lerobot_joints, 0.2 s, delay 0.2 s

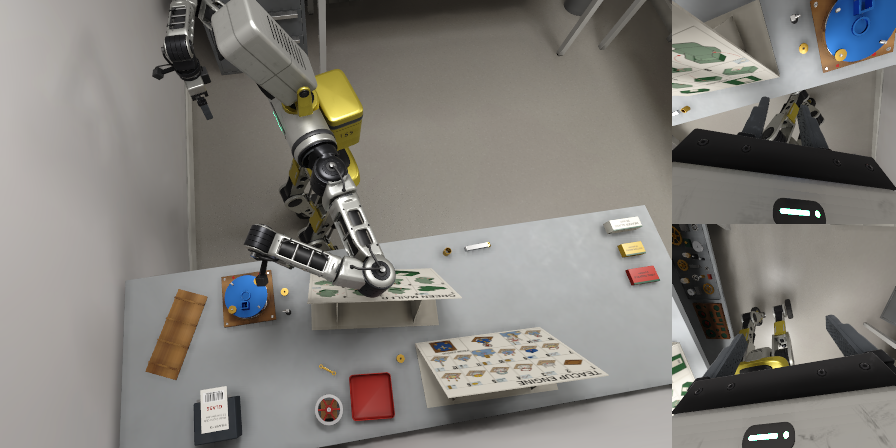R joints 114 58 -81 130 119 -104 76, 289 -200 330, 0 0 -100, -1 -100 0, 110. L joints 101 92 -84 134 107 -111 85, 241 353 253, -17 3 -98, 65 -75 -14, 41. Torso joints 454. Base. Camera 247 686 1329, -16 -33 -93, -92 40 2
{"right_j1.pos": 114.4, "right_j2.pos": 58.4, "right_j3.pos": -81.3, "right_j4.pos": 129.9, "right_j5.pos": 119.5, "right_j6.pos": -103.5, "right_j7.pos": 76.4, "right_grip.pos": 100, "left_j1.pos": 101.0, "left_j2.pos": 92.5, "left_j3.pos": -83.7, "left_j4.pos": 133.5, "left_j5.pos": 107.3, "left_j6.pos": -111.3, "left_j7.pos": 85.3, "left_grip.pos": 37, "t1.pos": 453.9, "forward.pos": 0.0, "left.pos": 0.0, "turn_left.pos": 0.0}

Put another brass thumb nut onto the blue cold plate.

{"right_j1.pos": 114.4, "right_j2.pos": 58.4, "right_j3.pos": -81.1, "right_j4.pos": 129.9, "right_j5.pos": 119.5, "right_j6.pos": -103.6, "right_j7.pos": 76.4, "right_grip.pos": 100, "left_j1.pos": 96.8, "left_j2.pos": 95.8, "left_j3.pos": -76.3, "left_j4.pos": 132.1, "left_j5.pos": 109.0, "left_j6.pos": -115.6, "left_j7.pos": 95.0, "left_grip.pos": 37, "t1.pos": 453.4, "forward.pos": 0.0, "left.pos": -0.1, "turn_left.pos": 0.0}
